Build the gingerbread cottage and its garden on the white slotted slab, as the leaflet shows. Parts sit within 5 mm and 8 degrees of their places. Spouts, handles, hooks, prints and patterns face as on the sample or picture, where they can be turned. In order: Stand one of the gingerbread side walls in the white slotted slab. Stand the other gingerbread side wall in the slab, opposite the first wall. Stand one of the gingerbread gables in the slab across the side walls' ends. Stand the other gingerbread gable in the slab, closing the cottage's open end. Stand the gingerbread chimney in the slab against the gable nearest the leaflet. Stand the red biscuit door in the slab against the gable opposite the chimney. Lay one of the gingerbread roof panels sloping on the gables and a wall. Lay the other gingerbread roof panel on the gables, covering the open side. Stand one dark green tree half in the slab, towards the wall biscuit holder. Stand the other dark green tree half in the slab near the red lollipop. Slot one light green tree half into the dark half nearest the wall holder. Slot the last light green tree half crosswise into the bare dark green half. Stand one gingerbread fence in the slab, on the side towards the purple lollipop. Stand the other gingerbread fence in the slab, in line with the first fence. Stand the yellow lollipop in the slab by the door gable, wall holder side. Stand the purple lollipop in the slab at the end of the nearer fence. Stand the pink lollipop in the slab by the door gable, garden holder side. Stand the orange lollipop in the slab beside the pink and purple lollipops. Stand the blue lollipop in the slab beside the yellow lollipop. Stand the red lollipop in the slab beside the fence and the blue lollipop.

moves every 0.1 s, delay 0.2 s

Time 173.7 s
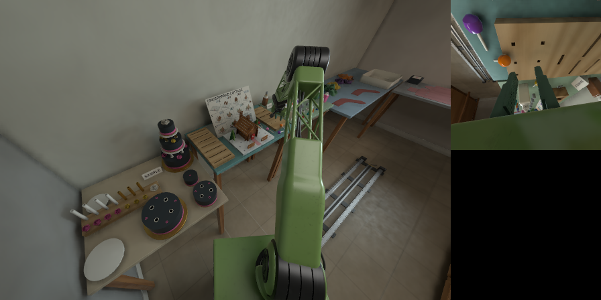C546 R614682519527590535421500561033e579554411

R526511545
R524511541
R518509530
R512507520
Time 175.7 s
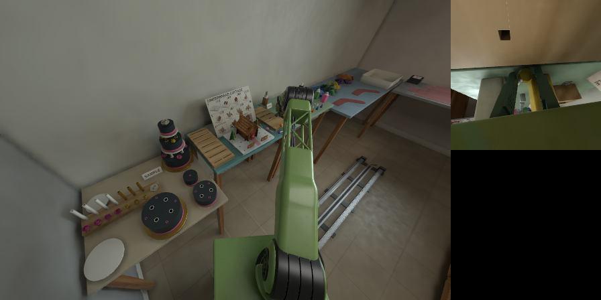C546 R634699550530587540420500560033e589592425

hold
hold
hold
hold
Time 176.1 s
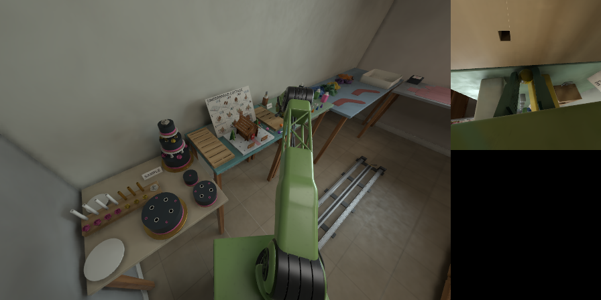C546 R634699550530587540420500560025e589592425

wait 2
R497496499
R494492498
R487484495
R482480492
R481476491
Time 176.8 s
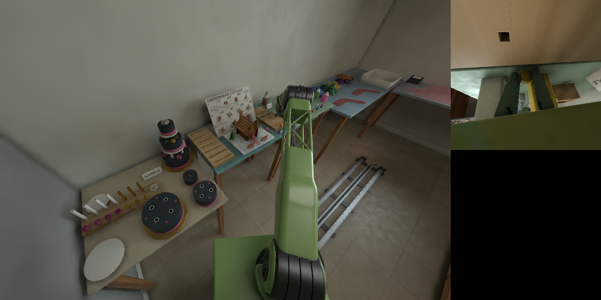C546 R632697550530587540420500560025e588590424

R482479491
R480485488
R475489485
R470498480500499500500
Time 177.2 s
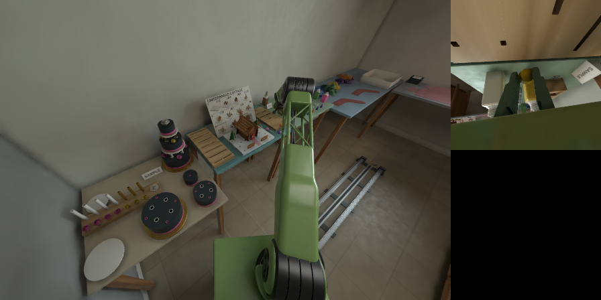C546 R625688546530587540420500560025e583578422

R468506476
R475512480
R483514488
R493514495
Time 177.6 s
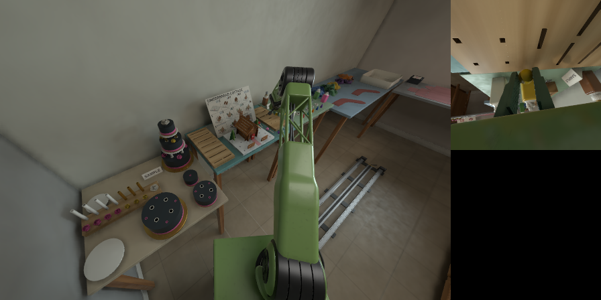C546 R611687537530586541420500560025e575566418

R498511498
R500506500
hold
hold
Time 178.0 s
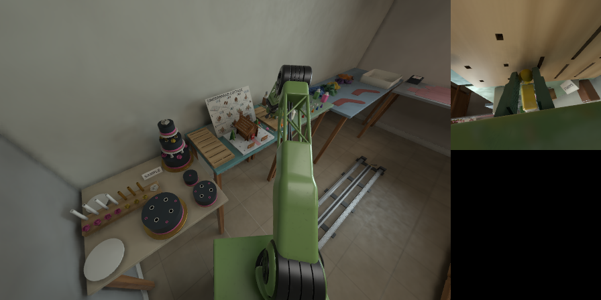C546 R608693534530587540420500560025e574567419

hold
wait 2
R500500500500500500510
R500500500500500500508
hold
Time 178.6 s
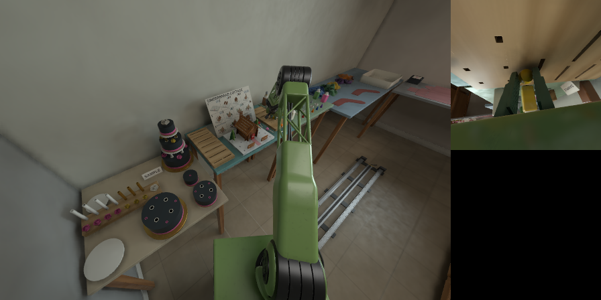C546 R608693535530587540420500560025e574567419

hold
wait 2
R500499500
R500496500
R500492500
